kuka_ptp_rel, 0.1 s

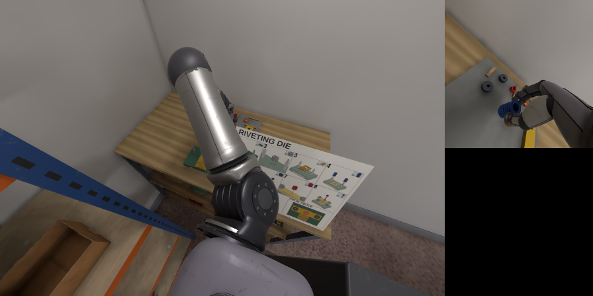R joints 127 32 -49 91 -32 -12 85, 290 -625 93, 0 1 -100, -23 -97 -1, 20, tips 13 22 104, 20 55 105, 5 55 105, -8 34 49. Torso joints 836. Base. Head -67 55. Camera 78 -69 648, 22 -52 -82, -92 -39 0

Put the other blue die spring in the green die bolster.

PTP_REL {A1 1.13, A2 -2.22, A3 -0.68, A4 3.52, A5 -1.18, A6 3.45, A7 -1.40}
GRIP(5.5)
SET_ring({ring_x 0.0, ring_y 1.0, ring_z -0.8})
